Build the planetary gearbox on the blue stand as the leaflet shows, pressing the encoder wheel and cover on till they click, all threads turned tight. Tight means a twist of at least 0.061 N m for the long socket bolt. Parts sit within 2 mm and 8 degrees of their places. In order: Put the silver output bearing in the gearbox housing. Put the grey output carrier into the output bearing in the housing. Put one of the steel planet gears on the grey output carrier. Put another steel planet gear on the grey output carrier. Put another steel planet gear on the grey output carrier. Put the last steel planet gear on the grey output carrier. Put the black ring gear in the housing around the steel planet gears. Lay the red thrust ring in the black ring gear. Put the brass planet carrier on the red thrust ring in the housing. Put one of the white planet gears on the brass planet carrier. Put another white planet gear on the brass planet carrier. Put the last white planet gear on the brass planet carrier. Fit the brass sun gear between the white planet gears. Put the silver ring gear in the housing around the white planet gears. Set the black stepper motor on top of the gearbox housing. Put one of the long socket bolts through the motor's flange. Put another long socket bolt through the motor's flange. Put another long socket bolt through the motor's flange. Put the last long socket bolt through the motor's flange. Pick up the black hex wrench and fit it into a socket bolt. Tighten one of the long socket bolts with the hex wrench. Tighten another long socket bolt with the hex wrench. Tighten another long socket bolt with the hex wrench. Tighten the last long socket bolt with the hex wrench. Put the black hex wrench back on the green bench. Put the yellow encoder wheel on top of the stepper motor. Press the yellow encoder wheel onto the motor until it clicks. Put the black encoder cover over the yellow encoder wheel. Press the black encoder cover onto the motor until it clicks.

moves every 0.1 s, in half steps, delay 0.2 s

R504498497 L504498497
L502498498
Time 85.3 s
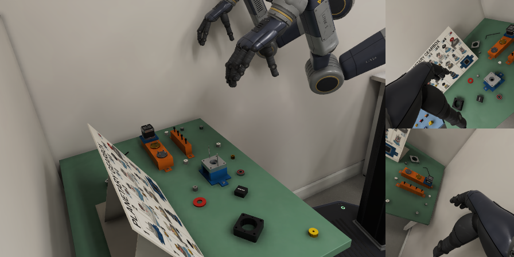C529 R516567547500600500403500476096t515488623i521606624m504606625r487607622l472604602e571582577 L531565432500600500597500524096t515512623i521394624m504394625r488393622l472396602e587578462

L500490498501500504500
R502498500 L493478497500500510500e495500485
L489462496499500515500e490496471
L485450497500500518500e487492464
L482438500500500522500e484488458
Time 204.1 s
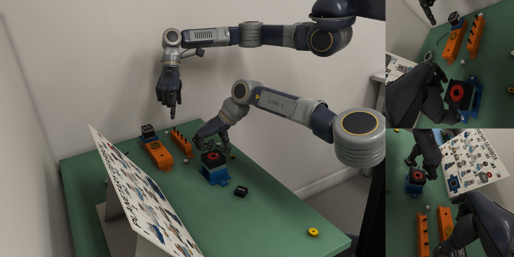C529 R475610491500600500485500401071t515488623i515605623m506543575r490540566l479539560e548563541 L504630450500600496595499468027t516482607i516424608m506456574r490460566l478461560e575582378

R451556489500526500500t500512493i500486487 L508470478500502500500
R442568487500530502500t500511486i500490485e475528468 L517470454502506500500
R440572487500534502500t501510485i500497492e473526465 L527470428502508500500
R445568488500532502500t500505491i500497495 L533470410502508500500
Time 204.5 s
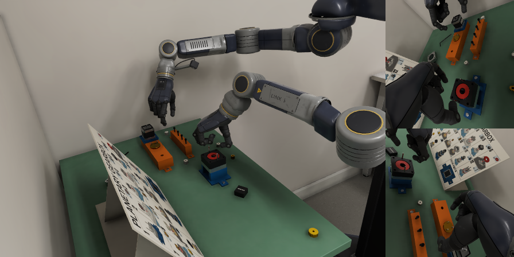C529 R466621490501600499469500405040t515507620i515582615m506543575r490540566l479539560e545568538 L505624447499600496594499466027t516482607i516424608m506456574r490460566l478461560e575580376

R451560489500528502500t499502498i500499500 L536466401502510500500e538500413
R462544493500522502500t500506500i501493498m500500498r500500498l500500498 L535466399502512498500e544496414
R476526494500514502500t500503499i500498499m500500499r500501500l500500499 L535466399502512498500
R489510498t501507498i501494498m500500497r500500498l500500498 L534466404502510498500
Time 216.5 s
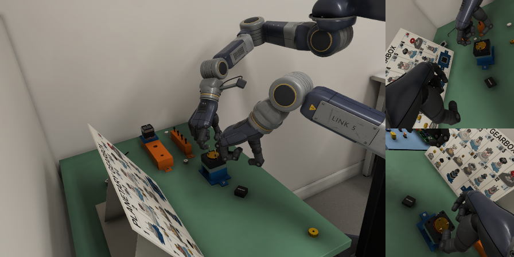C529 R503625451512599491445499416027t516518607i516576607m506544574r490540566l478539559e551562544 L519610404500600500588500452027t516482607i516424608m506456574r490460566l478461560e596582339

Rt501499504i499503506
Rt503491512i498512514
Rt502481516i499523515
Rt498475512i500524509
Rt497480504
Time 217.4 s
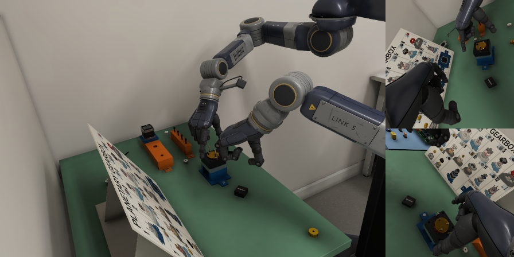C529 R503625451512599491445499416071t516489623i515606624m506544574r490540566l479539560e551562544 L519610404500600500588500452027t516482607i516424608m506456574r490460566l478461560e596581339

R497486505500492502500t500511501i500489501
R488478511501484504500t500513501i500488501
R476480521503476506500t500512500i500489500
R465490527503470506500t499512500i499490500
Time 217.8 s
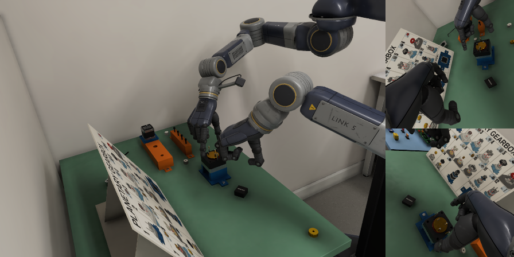C529 R502623452511599491449498414057t515497624i515596626m506544574r490540566l479539560e551562544 L519610404500600500588500452027t516482607i516424608m506456574r490460566l478461560e596582339

R456504535501466506500t500512500i500489500
R451520540501466506500t500512500i500489500e482530479
R458530537501468506500t500511500i500489500
R467534529504470507500t500509500i500488500
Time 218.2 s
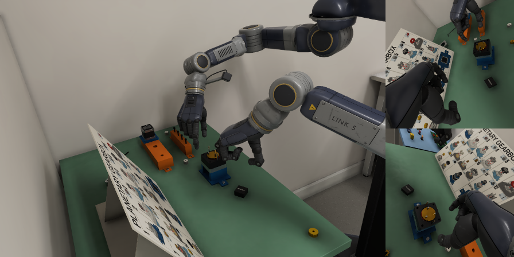C529 R494623459509599495470498405036t515512625i515582626m506544574r490540566l479539560e550567542 L519610404500600500588500452027t516482607i516424608m506456574r490460566l478461560e596581339

R474538521504468507500t500509500i500494500
R477540519502466508500t500502500i500494500
R480544520502464508500t500503500
R478548521504466507500t500503499i500494499e472514461
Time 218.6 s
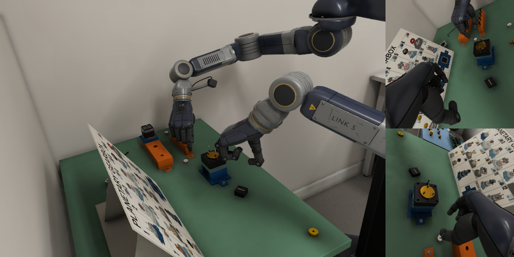C529 R486631465505600498494498400018t515524625i515571626m506544574r490540566l479539560e545573537 L519610404500600500588500452027t516482607i516424608m506456574r490460566l478461560e596581339

R481542516503472506500t501512498i501487497m500500497r500501498l500501498
R488530511503480504500t500501500i499500500m499500500r500500501l501500500
R495514505501490504500m500500501
R500502502500496502500i499506501l500500501
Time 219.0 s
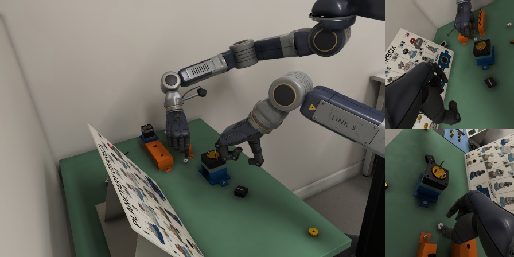C529 R481641469501600500517499401006t515530623i516561624m506544573r490541565l478539559e540577529 L519610404500600500588500452027t516482607i516424608m506456574r490460566l478461560e596581339

hold
Ri500501500
R504500499
R504506499
R504514499
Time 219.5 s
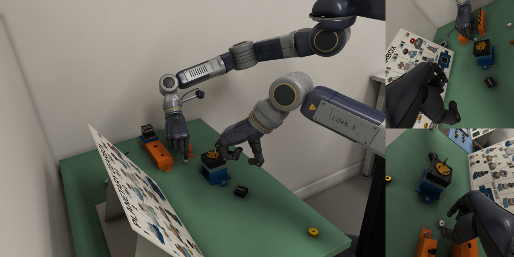C529 R480642470500600500520500402014t515526624i515567625m506544574r490540566l479539560e539578527 L519610404500600500588500452027t516482607i516424608m506456574r490460566l478461560e596581339

R502520500
R502520498
R502518498500500502500
R502514500
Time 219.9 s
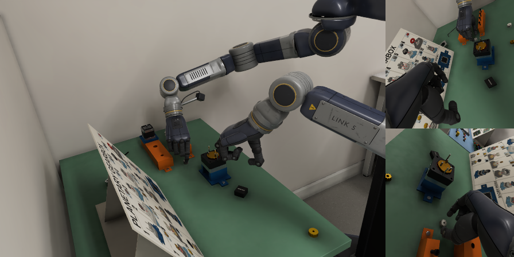C529 R480645470501600500520500402014t515526624i515567625m506544574r490540566l478539560e539580527 L519610404500600500588500452027t516482607i516424608m506456574r490460566l478461560e596581339

R504508501
R504500499
hold
hold
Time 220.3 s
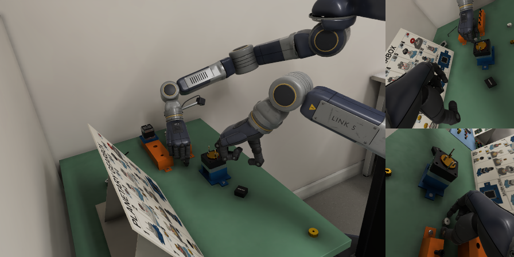C529 R480649470500600500520500402014t515526624i515567625m506544574r490540566l478539560e540582526 L519610404500600500588500452027t516482607i516424608m506456574r490460566l478461560e596581339

hold
Rt500505500i500496500
Ri500495500
Rt500505500i500495500
Rt500505500i501495500
Rt500504500i501495500
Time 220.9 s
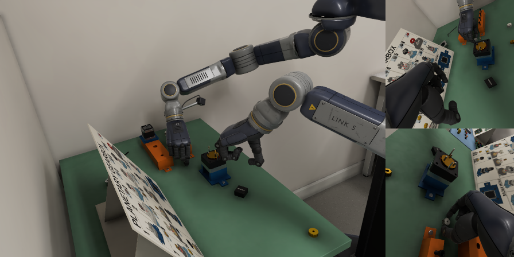C529 R480649470500600500520500402009t515530624i515564626m506544574r490540566l478539560e540582526 L519610404500600500588500452027t516482607i516424608m506456574r490460566l478461560e596581339

Rt500505500i501495500
Rt500502499i500497499r500500499
Rt500505498i500495498m500500497r500500497l500500498
hold
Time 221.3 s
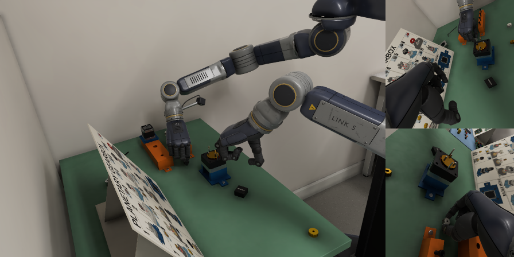C529 R480649470500600500520500402003t515533625i516560626m506544574r490540566l478539560e540582526 L519610404500600500588500452027t516482607i516424608m506456574r490460566l478461560e596581339

Rt501507498i501494498m500500497r500500497l501500497
Rm500500497r500500497
Rm500500497l501501498
hold
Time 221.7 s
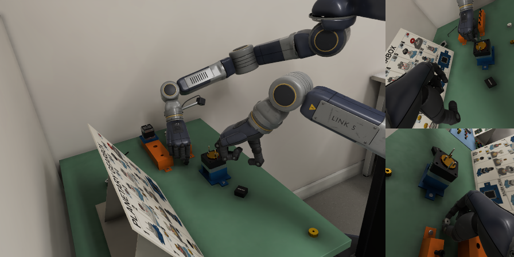C529 R480649470500600500520500402003t515533624i516559625m506544572r490540563l479539557e540582526 L519610404500600500588500452027t516482607i516424608m506456574r490460566l478461560e596581339

Ri501494499m500500498r499501499l500501498
R504490499
R506478497
R509466494500498500500e495480505
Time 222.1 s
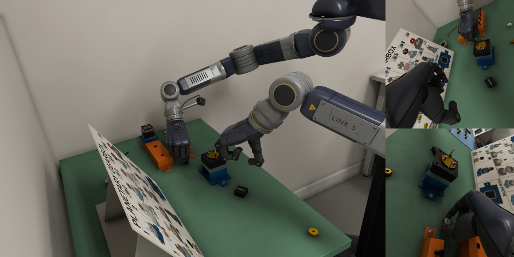C529 R480649470500600500520500402003t515534624i516559626m507544569r490540561l479540555e540582526 L519610404500600500588500452027t516482607i516424608m506456574r490460566l478461560e596581339

R514454487500494500500e493474505
R521436482500488500500e495468507
R529422474500484500500e493464505
R537416468500482500500e493462504
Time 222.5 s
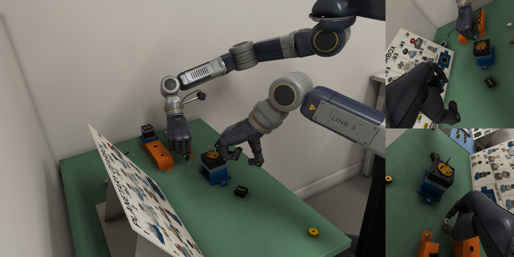C529 R482642468500600500522500402003t515534624i516559626m507544568r490541561l479541554e539578528 L519610404500600500588500452027t516482607i516424608m506456574r490460566l478461560e596581339

R544420463500482500500e492464502
R554438453500484500500e494474499
R561460445500486500500e495486497
R553490451500488500500e495498493
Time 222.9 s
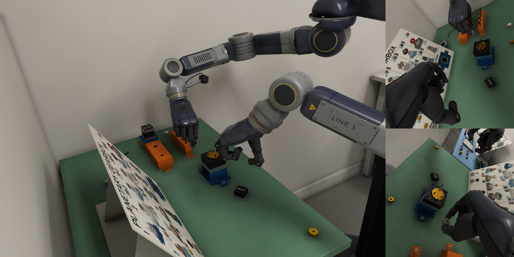C529 R489625462499600500534500406003t515534624i516559626m507544568r490541561l479541554e539570530 L519610404500600500588500452027t516482607i516424608m506456574r490460566l478461560e596581339

R540514464500490498500
R522522479500494498500
R509520492
R504512499498498500500
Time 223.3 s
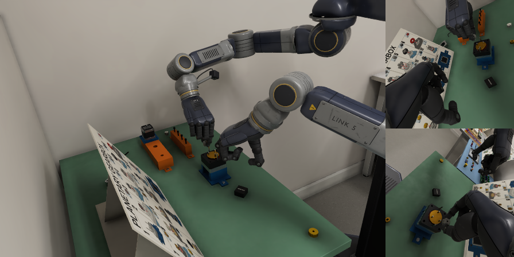C529 R500622452500600500543501410003t515534624i516559626m507544568r490541561l479541554e538569529 L519610404500600500588500452027t516482607i516424608m506456574r490460566l478461560e596581339

hold
R502498500500500500500
hold
hold
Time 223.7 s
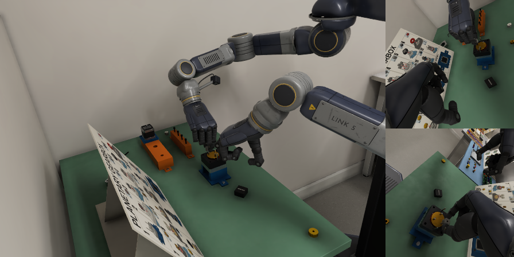C529 R500625451500600500544500410003t515534624i516559626m507544568r490541561l479541554e538571529 L519610404500600500588500452027t516482607i516424608m506456574r490460566l478461560e596581339

R502504502495500497500
R503508504491500496500
R503506504491500498500
R502502500498500498500
